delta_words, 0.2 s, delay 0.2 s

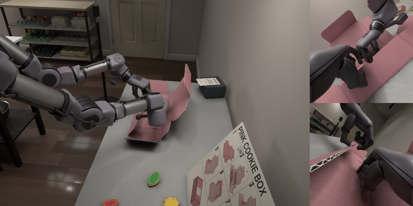R 26 694 957, 6 86 51, 9 -52 85, 0, tips 21 44 80, 20 47 124, 5 44 74, -11 40 66, -27 38 59. L -31 655 994, 32 94 -12, -88 34 34, 13, tips 16 -27 106, 23 -66 108, 5 -44 67, -11 -40 59, -27 -37 54. Base. Camera 1506, 1 56 83, 100 -2 0

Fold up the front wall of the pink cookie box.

R left 10 down 15 near 5 tipnear 1 tipleft 1t500500500i500494498m500500500r500500500l500500500 L right 9 down 13 near 2 tipaway 0 close 4t500497501i500504500m500500499r500498499l500499499 B500500500
